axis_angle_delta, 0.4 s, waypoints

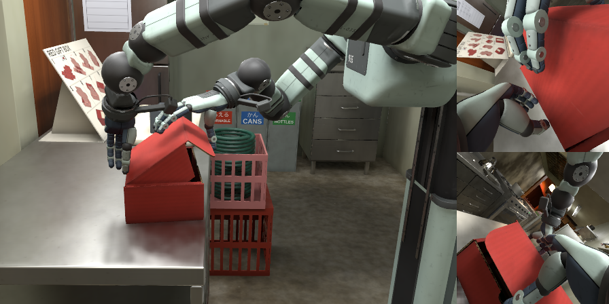R 489 103 981, 36 17 -92, 83 40 40, 81, tips 13 -23 96, 18 101 97, 4 101 98, -11 102 95. L 606 141 940, 3 18 -98, -26 95 16, 35, tips 13 -15 105, 17 -62 105, 3 -63 105, -11 -64 102. Base. Camera 435 972 1244, -3 -95 -31, -100 3 2

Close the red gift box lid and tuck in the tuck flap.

right position: 2.4 0.2 -1.3; rotation: 0.40 -0.92 0.01 5.6; thumb: 0.0 0.0 0.1; index: 0.0 0.1 -0.1; middle: 0.0 0.0 0.0; ring: 0.0 0.0 0.0
left position: -0.3 0.1 -0.5; rotation: 0.65 0.63 -0.42 0.6; gripper: 3.6; thumb: 0.0 0.0 0.0; index: 0.2 -0.4 0.1; middle: 0.0 0.0 0.1; ring: 0.0 0.1 0.0
base: 0.0 0.0 0.0
